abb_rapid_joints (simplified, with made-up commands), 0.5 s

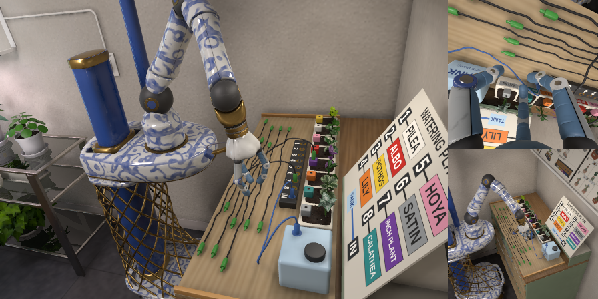R joints -9 27 -52 118 44 44 -147, 433 -215 142, 20 1 -98, 22 97 6, 35, tips 0 -45 147, 14 8 147, -13 8 147. Torso joints 582. Base. Camera 622 -910 661, -31 81 -50, 95 29 -11
MoveAbsJ [-9.2,27.2,-52.1,118.3,44.0,43.8,-147.4], v10, fine, tool0;
g_MoveTo 35.0;
Set_thumb [0.0,-44.9,146.9];
Set_index [14.0,8.0,146.5];
Set_middle [-13.4,7.6,146.8];
Set_torso [582.2];
Set_base [0.0,0.0,0.0];

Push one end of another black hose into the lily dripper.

MoveAbsJ [9.1,34.4,-31.0,116.9,49.8,32.0,-166.8], v200, fine, tool0;
g_MoveTo 34.8;
Set_thumb [0.0,-44.5,147.0];
Set_index [14.4,8.3,146.8];
Set_middle [-13.5,8.1,146.8];
